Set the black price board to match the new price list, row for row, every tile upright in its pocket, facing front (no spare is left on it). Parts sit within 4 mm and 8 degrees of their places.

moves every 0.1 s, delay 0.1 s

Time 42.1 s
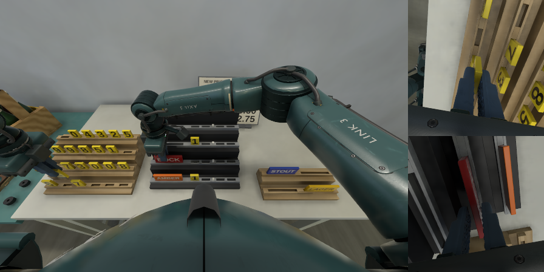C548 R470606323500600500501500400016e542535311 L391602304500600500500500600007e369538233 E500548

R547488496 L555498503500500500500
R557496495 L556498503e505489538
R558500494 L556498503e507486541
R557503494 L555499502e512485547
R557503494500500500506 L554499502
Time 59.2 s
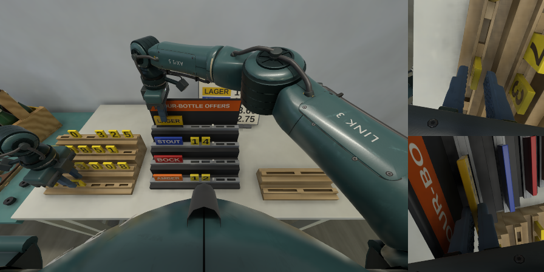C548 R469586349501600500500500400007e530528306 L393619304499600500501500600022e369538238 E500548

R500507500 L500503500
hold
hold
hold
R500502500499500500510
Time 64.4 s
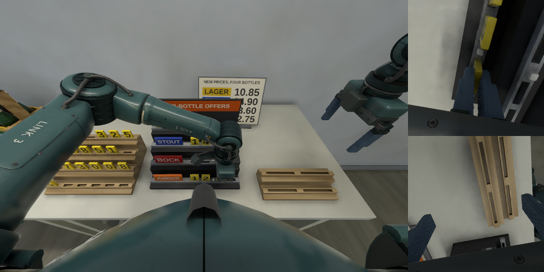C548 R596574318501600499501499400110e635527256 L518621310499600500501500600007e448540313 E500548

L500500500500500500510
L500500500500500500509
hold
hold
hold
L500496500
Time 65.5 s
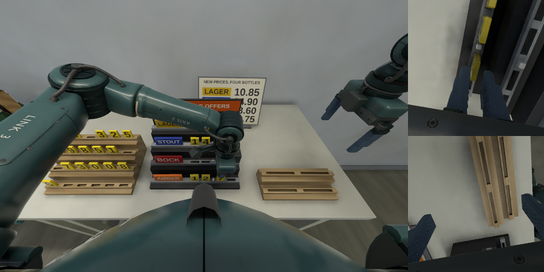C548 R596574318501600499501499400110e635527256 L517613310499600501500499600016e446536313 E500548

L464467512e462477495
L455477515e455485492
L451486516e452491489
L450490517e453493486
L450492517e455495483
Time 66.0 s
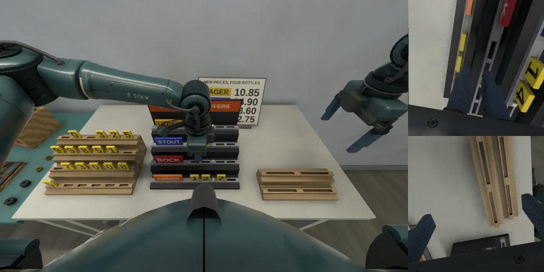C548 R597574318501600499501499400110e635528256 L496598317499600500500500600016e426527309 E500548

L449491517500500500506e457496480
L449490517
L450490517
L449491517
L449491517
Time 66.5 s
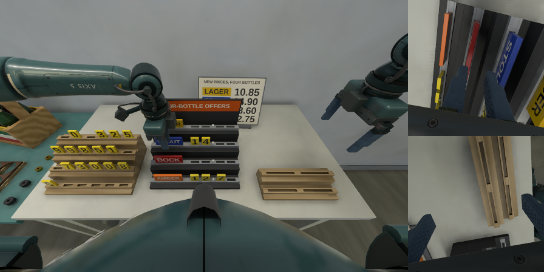C548 R596573318501600499501499400110e635527256 L469592326500600500500500600022e403525299 E500548

L450491517
L451490518
L450490518e480497478
L449491517
L449492517
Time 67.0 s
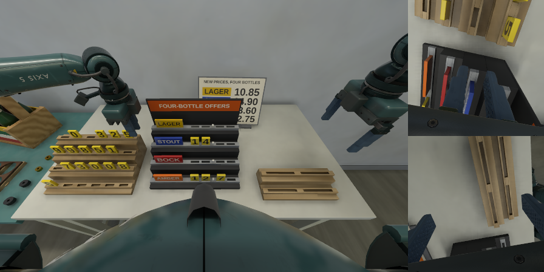C548 R596573318501600499501499400110e635527256 L442587335500600500500500600022e388525286 E500548

L451494517
L454504516
L462515513
L476519508
L490517504
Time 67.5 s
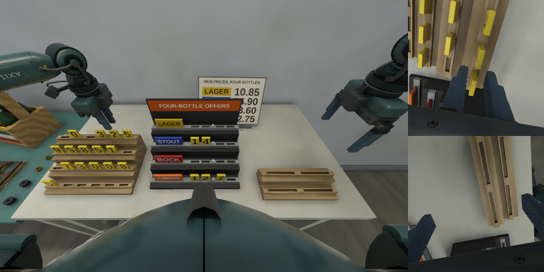C548 R597573318501600499501499400110e635527256 L419589343500600500500500600022e382527278 E500548

L498510501
hold
hold
L501508500
L501516500
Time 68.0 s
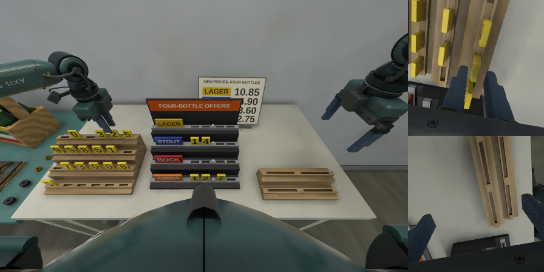C548 R596573318501600499501499400110e635527256 L418593343499600500500500600022e382529278 E500548

L501517500
L500512500500500500478
L500506500
L500503500
hold
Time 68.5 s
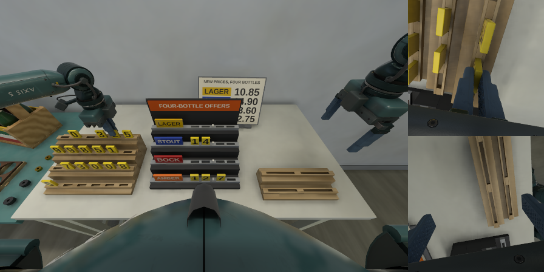C548 R596573318501600499501499400110e635527256 L418599343499600500500500600008e382531279 E500548

L500500500
L500497500e501495501
L500491500
L501479500
L503469499
L513461496
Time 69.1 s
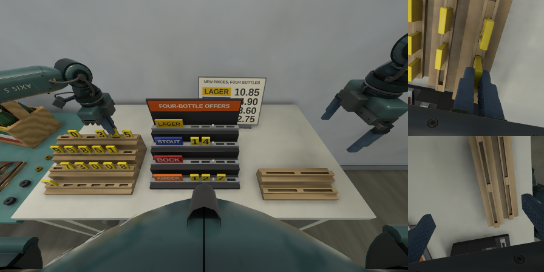C548 R596573318501600499501499400110e635527256 L418595343499600500500500600007e382529278 E500548

L526462492
L540475489
L548491487
L552502486e515494518
L553506486e519493521
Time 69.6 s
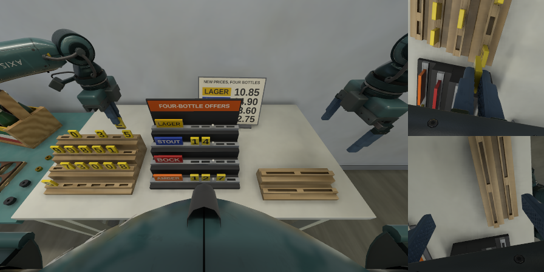C548 R596573318501600499501499400110e635527256 L434581339499600500500500600007e385524282 E500548

L554507485
L553507485
L553507485
L553507485
L553507486e535496524
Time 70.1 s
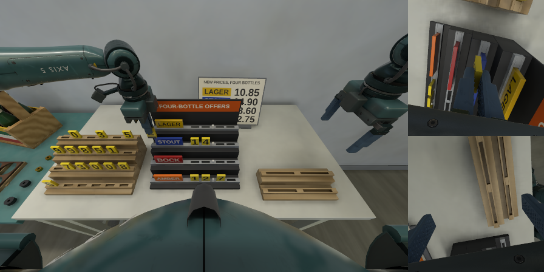C548 R596574318501600499501499400110e635527256 L462584331499600500500500600007e398522294 E500548

L553508486
L550515486
L545524488
L534535491
L521540495
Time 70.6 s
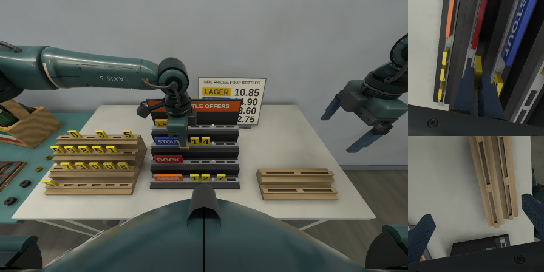C548 R596574318501600499501499400110e635527256 L488592324499600500500500600007e417523306 E500548

L510535497
L504524499
L501511500
hold
hold
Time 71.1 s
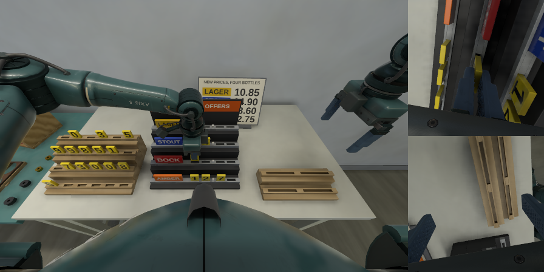C548 R596574318501600499501499400110e635527256 L495606323499600500500500600007e424531309 E500548

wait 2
L500500500
L500502500
L500506500
L500510500
L500510500
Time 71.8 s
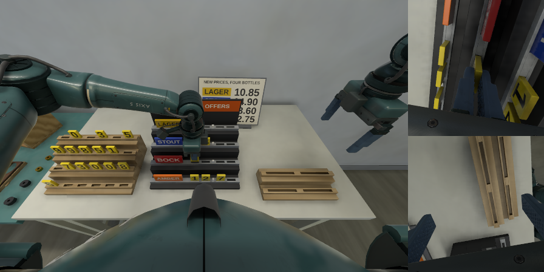C548 R596574318501600499501499400110e635527256 L494608323499600500500500600007e424532309 E500548

L500507500
L500503500
hold
hold
L500501500500500500510
L500501500500500500509
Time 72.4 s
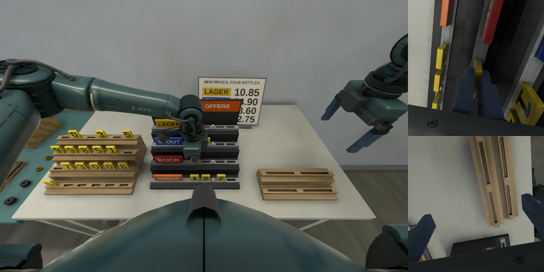C548 R596574318501600499501499400110e635527256 L494610323499600500501500600007e424533310 E500548

hold
hold
L500497500
L500494500
L499485501
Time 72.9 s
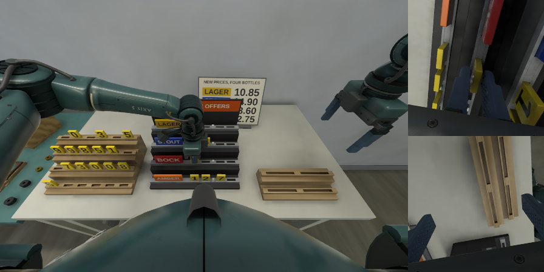C548 R596574318501600499501499400110e635527256 L494610323499600500501500600016e424533310 E500548

L497475501e494482497
L487469501
L471469502
L457476504
L449485506
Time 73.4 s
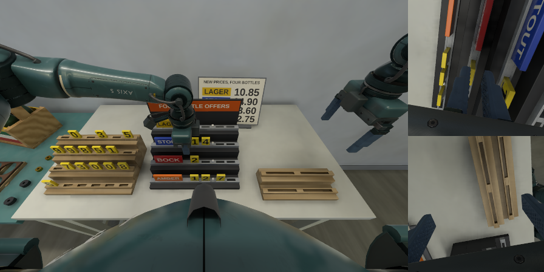C548 R596574318501600499501499400110e635527256 L486596323499600501500499600016e417525307 E500548

L446493506
L446496505
L447497505500500501506
L446496506e466500469
L446496506e469500468
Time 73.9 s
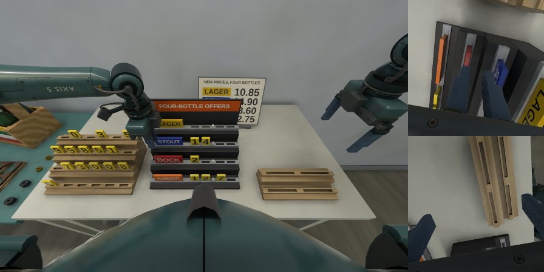C548 R597574318501600499501499400110e635527256 L458593326499600500500500600021e395525292 E500548

L446496506e471503467
L447497506e475504468
L447498506e479504470
L450504505
L454514505
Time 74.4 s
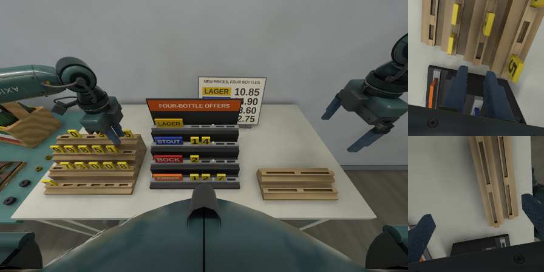C548 R596573318501600499501499400110e635528256 L430591329500600500500500600022e380526275 E500548

L467521503
L483520502
L495514501
hold
hold
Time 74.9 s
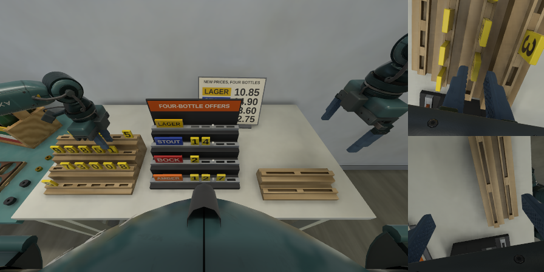C548 R596573318501600499501499400110e635527256 L418600330499600500500500600022e377531269 E500548

hold
L501507500
L501514501500500499500
L500514500
L500509500500500500478
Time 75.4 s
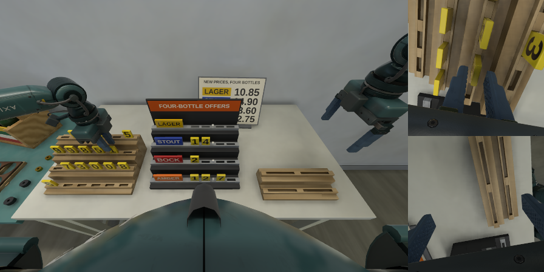C548 R596573318501600499501499400110e635527256 L418603330500600500500500600022e377531270 E500548

L500505500
hold
L500501500
L500500500
L500497500
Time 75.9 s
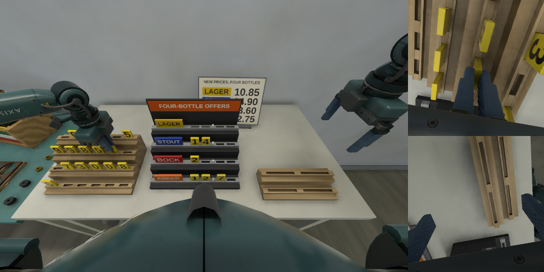C548 R596573318501600499501499400110e635527256 L418605330499600500500500600007e377532270 E500548

L500491500
L501481500
L504473501
L517468504
L533468508e513485521
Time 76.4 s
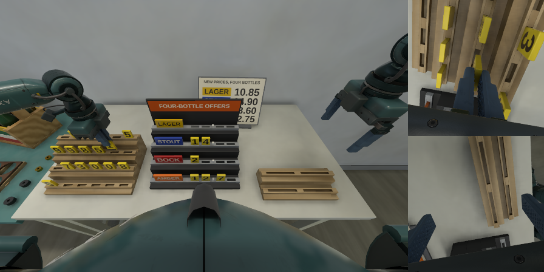C548 R597573318501600499501499400110e635527256 L419596331500600500500500600007e377531270 E500548

L543473510e519484529
L548479511e524483532
L549483511e526488532
L549484512e529490532
L550484512e532489531
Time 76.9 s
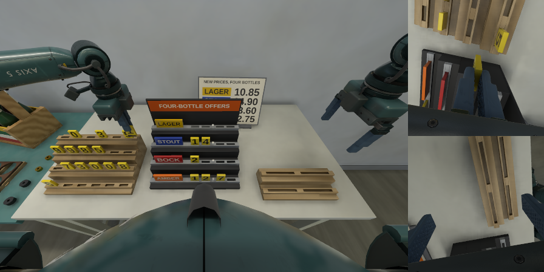C548 R596574318501600499501499400110e635527256 L440585336499600500500500600007e387523284 E500548

L551484512e535487529
L551483512
L551483512
L550483512
L549484512
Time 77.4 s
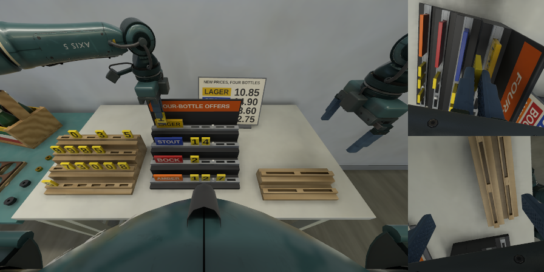C548 R596574318501600499501499400110e635527256 L470575343499600500500500600007e406517299 E500548

L549490512
L548500511
L537519509
L524533506
L511532503
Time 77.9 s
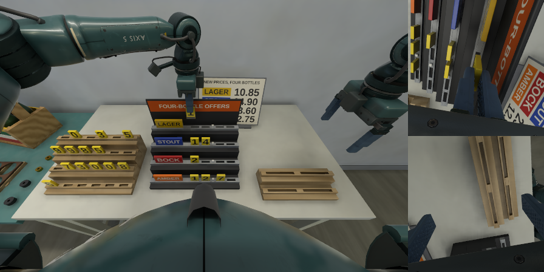C548 R596574318501600499501499400110e635527256 L492577348499600500500500600007e428517308 E500548

L504522501e504506502
L500512500e500501500
Le499501500
hold
hold
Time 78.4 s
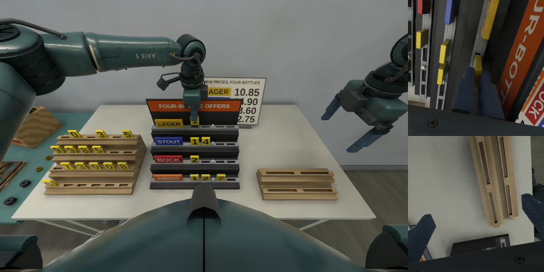C548 R596574318501600499501499400110e635527256 L494585349499600501500499600007e431521310 E500548

L500500500
L500502500
L500506500
L500510500
L501510500
L501507500
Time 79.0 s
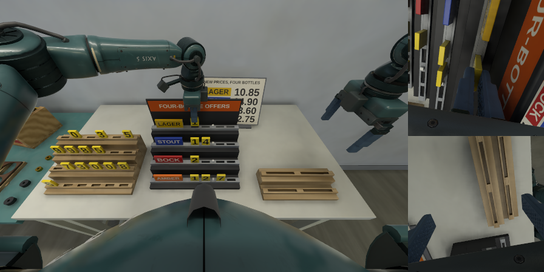C548 R596574318501600499501499400110e635527256 L494587349499600500500500600007e431522310 E500548

L500504500
hold
hold
L500500500500500500510
L500500500500500500509
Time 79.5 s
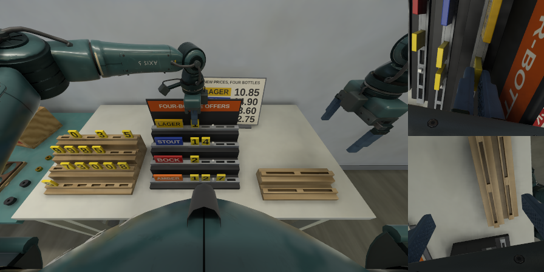C548 R596574318501600499501499400110e635527256 L494589349499600501500499600007e431523310 E500548

hold
hold
L500499501
L500496501
L500491500
L500481499
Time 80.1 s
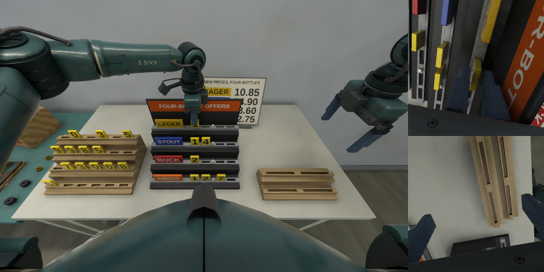C548 R596574318501600499501499400110e635527256 L494589349499600501500499600016e431523310 E500548

L499471499
L495460500
L489455500
L473467498
L458485497
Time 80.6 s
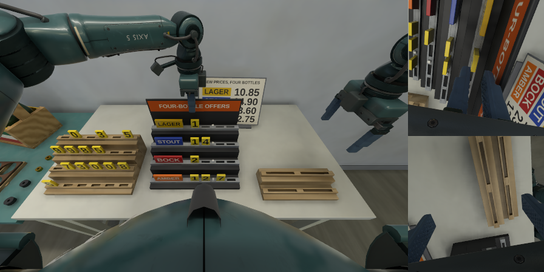C548 R596574318501600499501499400110e635527256 L492572349499600501500499600016e429516308 E500548

L449501497
L448510498e459505484
L449514497e461506482
L449514497500500500506e462508480
L448514497e465508479
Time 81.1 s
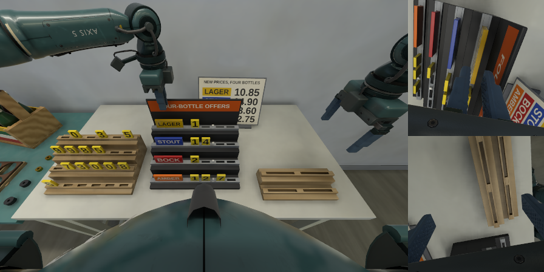C548 R596574318501600499501499400110e635527256 L467572347500600501500499600016e409516300 E500548

L448515497
L448515497
L450514497
L449514497
L449514497
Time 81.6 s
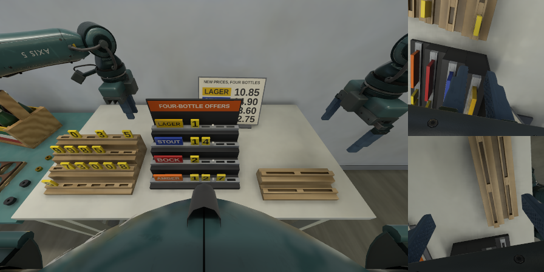C548 R597573318501600499501499400110e635527256 L440579345500600500500500600022e391521288 E500548

L449515498
L449515498
L451516497
L457517497e489505484
L472516498
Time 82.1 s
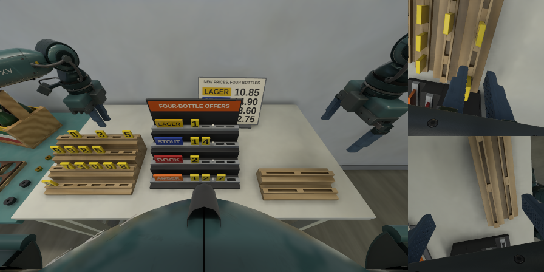C548 R596573318501600499501499400110e635527256 L416586344500600500500500600022e381527276 E500548

L486514500
hold
L499503500
hold
hold
L501508500
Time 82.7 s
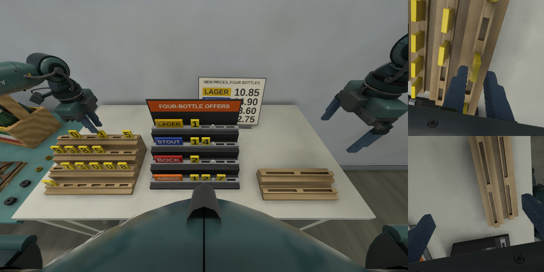C548 R596574318501600499501499400110e635527256 L405593343500600500500500600022e379529273 E500548

L501516500
L500517500
L500512500500500500478
L500506501
L500503501
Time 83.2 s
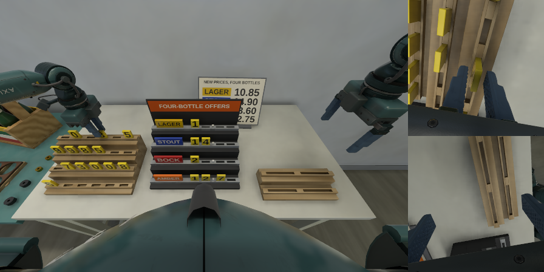C548 R597574318501600499501499400110e635527256 L406599343500600500500500600018e379531274 E500548

L500501500
L500500500
L500497500
L500491500
L500479500
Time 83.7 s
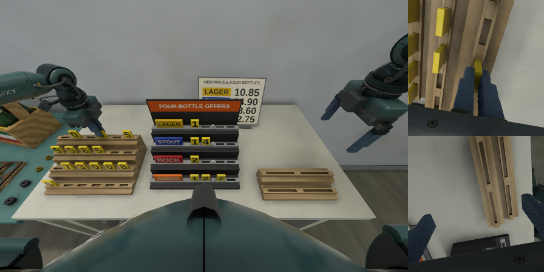C548 R596574318501600499501499400110e635527256 L405599343500600500500500600007e379531274 E500548

L503469499
L517466496
L532470493
L545482490
L551494489e511491515
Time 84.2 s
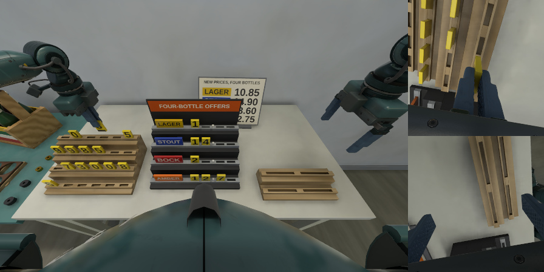C548 R597574318501600499501499400110e635527256 L412585342500600500500500600007e380527274 E500548

L554501489
L554501489
L555502488
L554502488
L554502489500500500500e526492526
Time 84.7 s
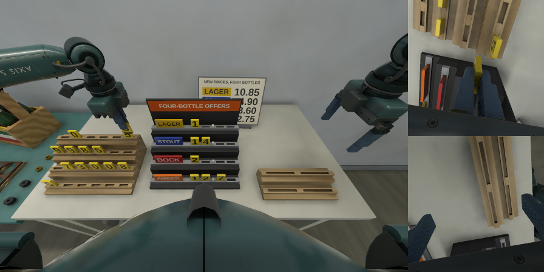C548 R596573318501600499501499400110e635527256 L440584336499600500500500600007e387523284 E500548

L554502489
L555502489
L554502489
L555502488
L554502488
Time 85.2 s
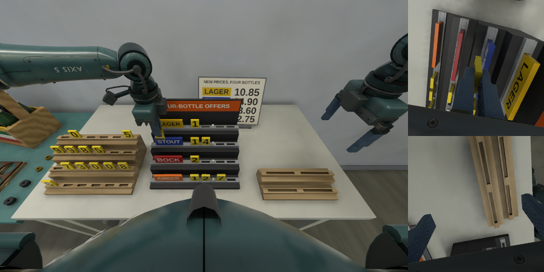C548 R596573318501600499501499400110e635527256 L469585330499600500500500600007e402520297 E500548

L554503489e543496521
L552505490e544497518
L549514490
L542526491
L528537494
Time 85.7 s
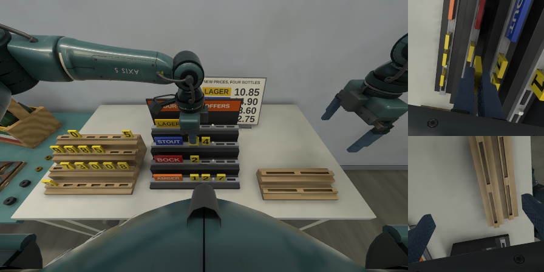C548 R596573318501600499501499400110e635527256 L497588324499600500500500600007e425520308 E500548

L514542497
L504534500
L500522500
L500509500
L500503500
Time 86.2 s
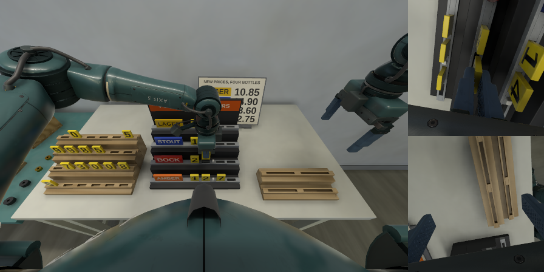C548 R596573318501600499501499400110e635527256 L505605323499600501500499600007e434529311 E500548

hold
L499500500
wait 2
L500500500
L500502500
L500506500
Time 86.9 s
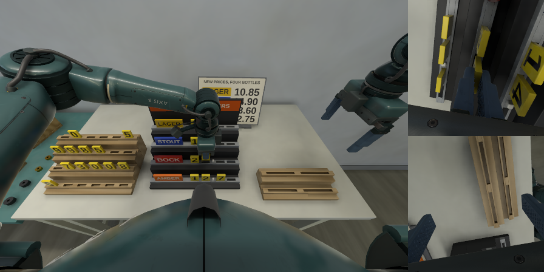C548 R596573318501600499501499400110e635527256 L504606323499600501500499600007e433530311 E500548

L500510500
L500510500
L500507500
hold
L500501500
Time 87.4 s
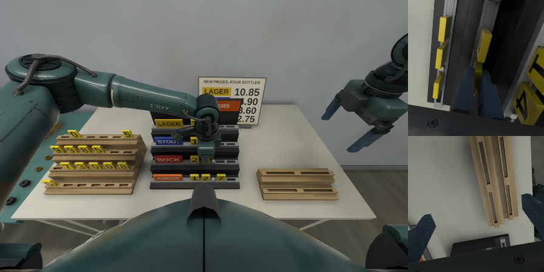C548 R596573318501600499501499400110e635527256 L504610323499600501500499600007e434532312 E500548

hold
hold
L500500500499500500510
L500500500499500500509
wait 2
L500498500
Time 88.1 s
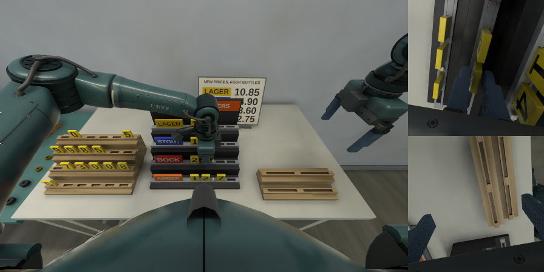C548 R596573318501600499501499400110e635527256 L504610323499600500500500600016e434532312 E500548

L500494500
L500485500
L498475500
L489467502
L474465504e472477491
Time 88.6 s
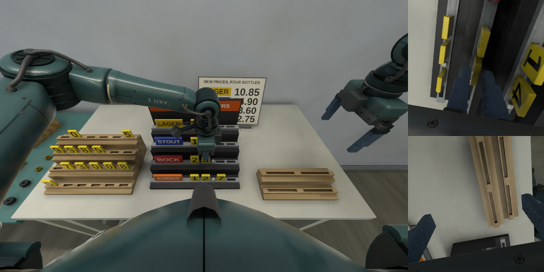C548 R596573318501600499501499400110e635527256 L504604323499600500500500600016e433529311 E500548

L460472507
L451484508
L447494509500500500500
L446497509
L446498509
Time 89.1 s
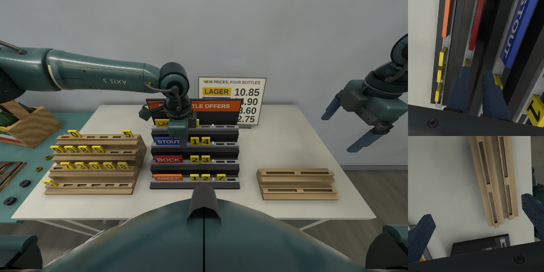C548 R596574318501600499501499400110e635527256 L484593326500600500500500600016e413523304 E500548

L446498509
L446498509e465499473
L445498509
L446498509500500501506
L447498510
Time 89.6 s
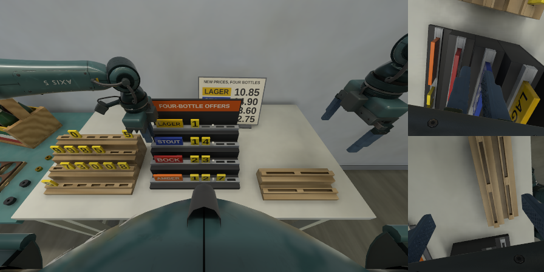C548 R596573318501600499501499400110e635527256 L455591331500600500500500600016e393523290 E500548

L446498510
L446498509
L446498509
L447499509e487502480
L446499509e489502482
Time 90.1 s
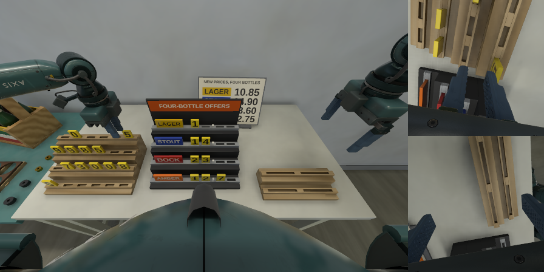C548 R597573318501600499501499400110e635527256 L426590336499600500500500600022e381527276 E500548

L446498509e490502482
L446498509
L447498509
L448500509
L450503509
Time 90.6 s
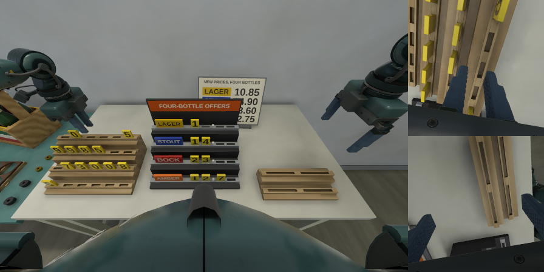C548 R596573318501600499501499400110e635527256 L398590340499600499500501600022e376528269 E500548

L461506507
L476509504
L490508502
hold
hold
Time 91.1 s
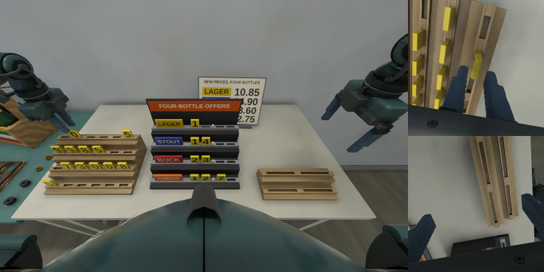C548 R597573318501600499501499400110e635527256 L381593343499600500500500600022e376530268 E500548

hold
L500507500
L500513500
L500514501
L500509501500500500478
